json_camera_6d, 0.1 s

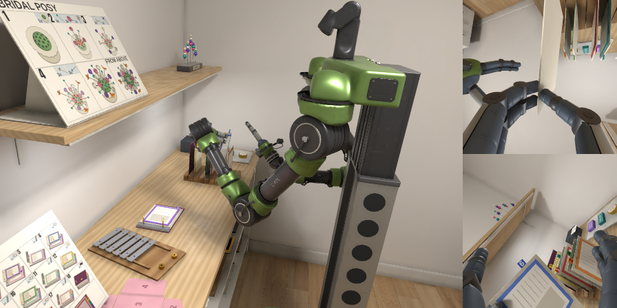R 102 -77 1524, -41 -50 76, 37 67 64, 126, tips 0 -81 142, 12 79 144, -12 79 143. L -42 -70 1461, 55 18 82, -77 -28 58, 0, tips 0 8 144, 12 -7 146, -12 -7 147. Base. Camera 760, 6 -93 -36
{"right": {"position": [0.102, -0.077, 1.524], "rotation": [0.834, -0.545, 0.087, 0.374, 0.673, 0.638], "gripper": 0.126, "thumb": [0.000, -0.081, 0.142], "index": [0.012, 0.079, 0.144], "middle": [-0.012, 0.079, 0.143]}, "left": {"position": [-0.042, -0.070, 1.461], "rotation": [-0.332, 0.943, 0.021, -0.766, -0.283, 0.578], "gripper": 0.000, "thumb": [0.000, 0.008, 0.144], "index": [0.012, -0.007, 0.146], "middle": [-0.012, -0.007, 0.147]}, "base": [0.000, 0.000, 0.000]}

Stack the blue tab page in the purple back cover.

{"right": {"position": [0.102, -0.077, 1.524], "rotation": [0.834, -0.545, 0.087, 0.374, 0.673, 0.639], "gripper": 0.126, "thumb": [0.000, -0.081, 0.142], "index": [0.012, 0.080, 0.143], "middle": [-0.012, 0.080, 0.143]}, "left": {"position": [-0.042, -0.101, 1.461], "rotation": [-0.463, 0.885, -0.057, -0.663, -0.303, 0.685], "gripper": 0.000, "thumb": [0.000, -0.015, 0.131], "index": [0.012, 0.011, 0.136], "middle": [-0.012, 0.014, 0.135]}, "base": [0.000, 0.000, 0.000]}
